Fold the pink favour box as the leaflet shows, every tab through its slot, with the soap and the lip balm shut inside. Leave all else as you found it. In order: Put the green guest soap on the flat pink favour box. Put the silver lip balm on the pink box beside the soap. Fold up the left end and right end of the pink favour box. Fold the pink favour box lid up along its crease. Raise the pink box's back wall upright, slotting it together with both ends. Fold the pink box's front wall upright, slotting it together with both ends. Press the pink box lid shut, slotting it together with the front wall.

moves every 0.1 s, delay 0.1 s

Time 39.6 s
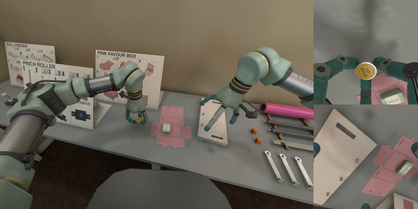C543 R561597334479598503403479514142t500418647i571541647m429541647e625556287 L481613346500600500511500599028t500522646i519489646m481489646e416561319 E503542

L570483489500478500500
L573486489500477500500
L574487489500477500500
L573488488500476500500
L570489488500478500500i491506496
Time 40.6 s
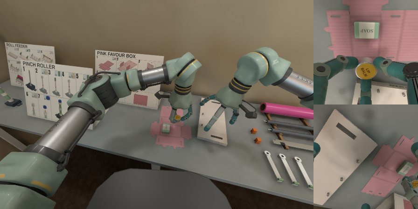C543 R561597334479598503403479514142t500418647i571541647m429541647e624556288 L525604339500600500463500593028t500522646i519489646m481489646e457558324 E503542

hold
L500515499
L499531498
L499544498499501500500
L498546499
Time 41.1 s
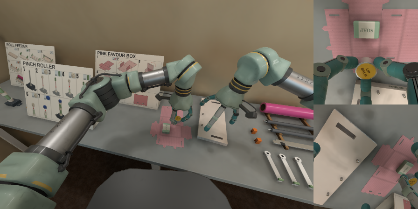C543 R561597334479598503403479514142t500418647i571541647m429541647e625556288 L525607339500600500463500593028t500522646i519489646m481489646e457560324 E503542

L499539499
L499531499
L499522498
L499517499
L499511499
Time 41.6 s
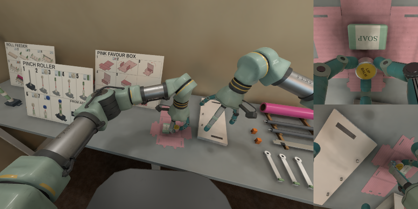C543 R561597334479598503403479514142t500418647i571541647m429541647e625556287 L525622339500600499463501593028t500522646i519489646m481489646e457570323 E503542

hold
L499501499
hold
hold
Lt500495498i493504498m508504497
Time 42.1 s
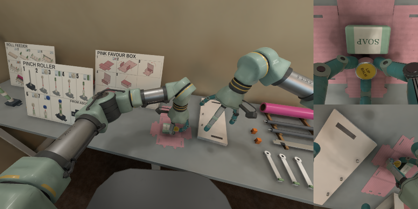C543 R561597334479598503403479514142t500418647i571541647m429541647e625556287 L525625339500600500463500593028t500522646i519489646m481489646e457572323 E503542

Lt500510504i508496504m493496504
Lt500530507i524486505m472484506
Lt500544504i539477503m457475503
Lt500545499i543475498m457475498
Lt500531495i528483496m472484497
